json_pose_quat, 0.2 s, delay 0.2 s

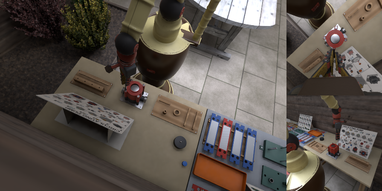R 461 -60 1026, 1 -1 -100, 60 80 0, 4. Base. Camera 827 124 1756, -41 -9 -91, -39 92 8
{"arm": {"position": [0.461, -0.060, 1.026], "rotation": [0.006, 0.317, 0.948, -0.003], "gripper": 0.004}, "base": [0.000, 0.000, 0.000]}

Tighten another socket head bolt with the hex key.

{"arm": {"position": [0.460, -0.059, 1.020], "rotation": [0.006, 0.281, 0.960, -0.002], "gripper": 0.000}}
